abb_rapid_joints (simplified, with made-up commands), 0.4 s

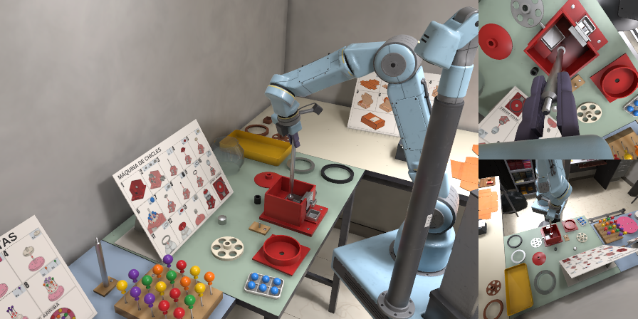R joints -39 18 -1 104 -40 81 -75, 426 219 277, 4 -32 -95, -99 -13 0, 13. Torso joints 510. Base. Camera -616 843 918, 80 -33 -50, -38 -92 0
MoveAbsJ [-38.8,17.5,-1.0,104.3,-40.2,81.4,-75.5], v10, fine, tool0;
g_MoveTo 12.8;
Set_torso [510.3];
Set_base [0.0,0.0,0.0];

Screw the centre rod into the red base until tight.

MoveAbsJ [-38.8,17.9,-1.0,104.8,-39.9,80.4,-74.8], v20, fine, tool0;
g_MoveTo 0.2;
